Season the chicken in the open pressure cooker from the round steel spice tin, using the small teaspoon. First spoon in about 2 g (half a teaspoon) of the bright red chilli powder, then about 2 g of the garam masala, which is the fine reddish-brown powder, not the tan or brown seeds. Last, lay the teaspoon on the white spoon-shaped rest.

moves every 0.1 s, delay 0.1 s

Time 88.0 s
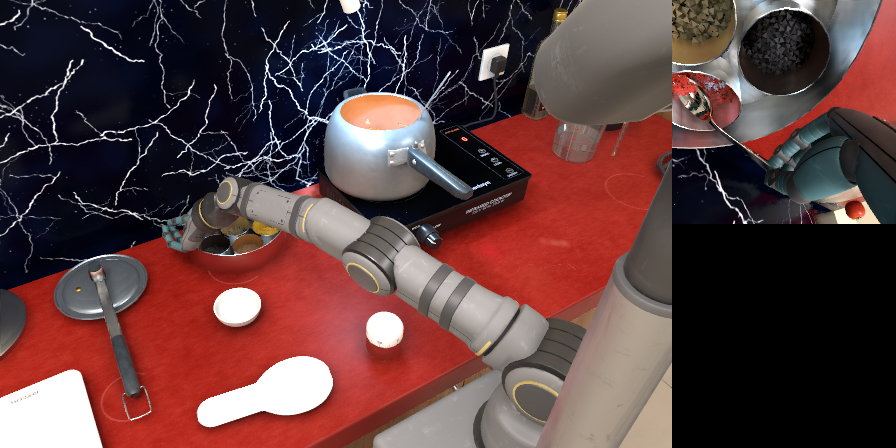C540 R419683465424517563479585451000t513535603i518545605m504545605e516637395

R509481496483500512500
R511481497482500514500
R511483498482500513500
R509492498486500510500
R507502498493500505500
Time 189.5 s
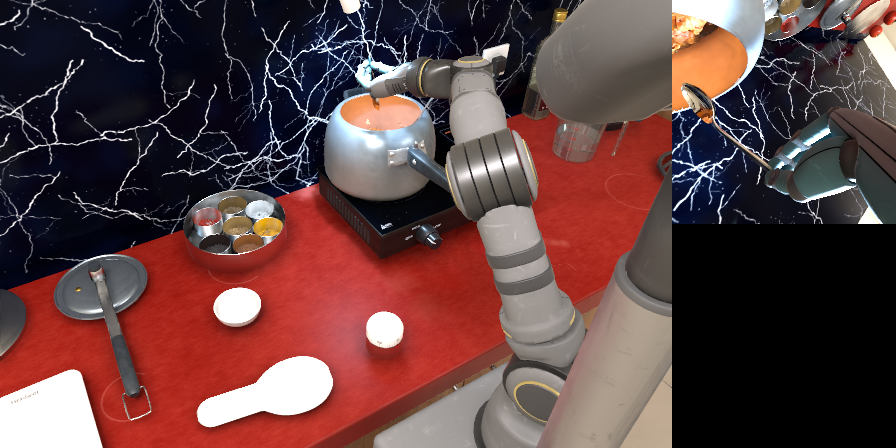C540 R516615496468496594414543472000t512535604i517545605m503545605e543593381

R486499485514491482500e497497488
R486500485513491482500
R486502485513491482500
R486502486513491481500
R486503486513491481500
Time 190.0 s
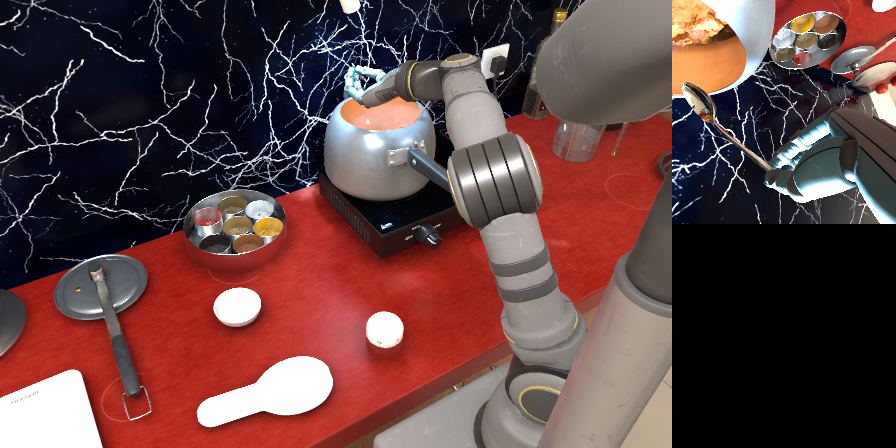C540 R509615489454488588431568473000t512535604i517546605m503545605e543592377

R485504485512491481500
R483505483512492481500
R480506482511492480500
R477507480511491480500e496498483
R473509477510491480500
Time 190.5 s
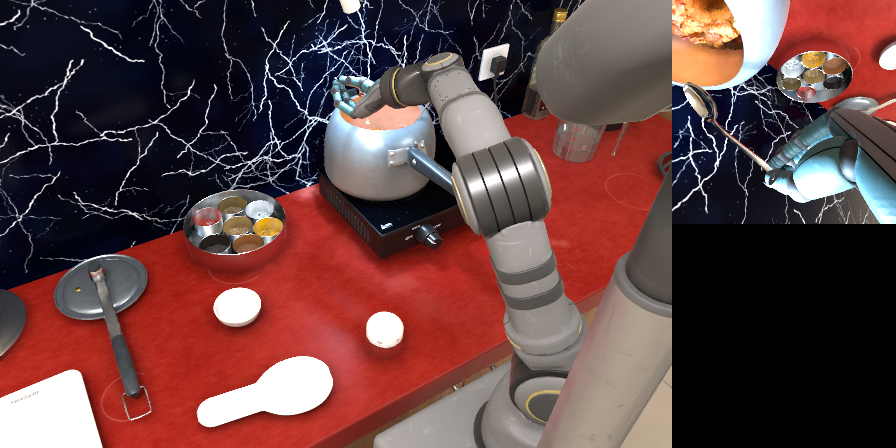C540 R502617482440488579456588480000t512535604i517546605m503545605e543590371

R468510474510490480500
R464511471509490480500
R459515469509490481500
R455521467509491481500e484505478
R453527465508492484500e481508478
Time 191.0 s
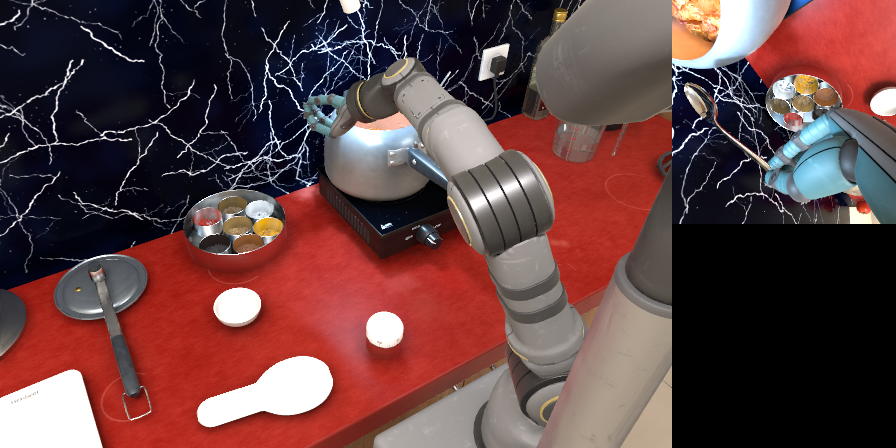C540 R489621471428497569485598489000t512535604i517546605m503545605e541590364

R453532465506492487500e479510479
R453536466504493490500e480511483
R454540467503494492500e480512485
R456543468502495494500e480513487
R458546469502496495500
